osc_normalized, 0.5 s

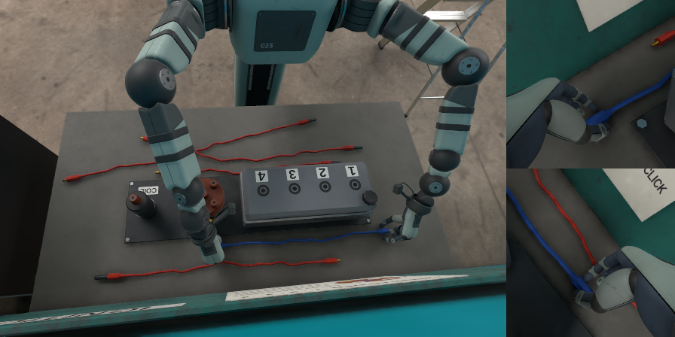R 621 -196 15, -23 11 -97, 96 18 -21, 10, tips 12 23 104, 13 54 105, 5 37 63, -9 34 56. L 618 306 12, 0 -42 -91, -100 -1 0, 14, tips 13 -21 105, 13 -58 106, 6 -37 63, -9 -34 55. Base. Camera 709 -169 829, -37 10 -92, 9 99 7

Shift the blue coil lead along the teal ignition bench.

[0.028, 0.000, -0.015, 0.003, -0.057, 0.000, 0.76, 0.000, 0.000, 0.000, 0.000, 0.006, 0.005, 0.000, 0.000, 0.000, 0.000, 0.000, 0.000, 0.000, 0.001, -0.009, 0.000, 0.000, 0.000, 0.64, 0.000, 0.000, 0.000, 0.000, 0.000, 0.000, 0.000, 0.000, 0.000, 0.000, 0.000, 0.000, 0.000, 0.000, 0.000]
